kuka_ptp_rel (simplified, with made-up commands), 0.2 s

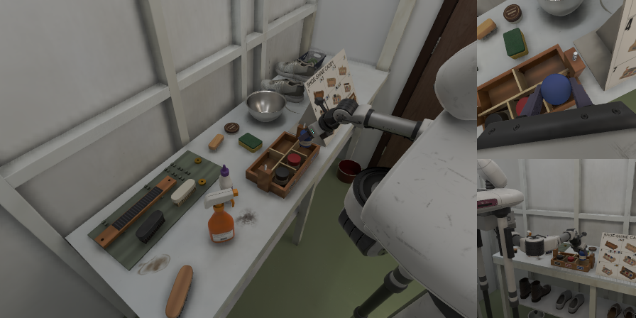R joints 112 95 -93 120 -98 51 18, 629 -341 118, 58 -5 -82, -9 -100 0, 50. Torso joints 684. Base. Camera 205 398 795, 53 -47 -70, -68 -73 -3

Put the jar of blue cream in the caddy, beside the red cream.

PTP_REL {A1 -0.25, A2 -0.09, A3 -0.52, A4 -0.06, A5 -0.63, A6 -0.03, A7 0.27}
GRIP(40.4)
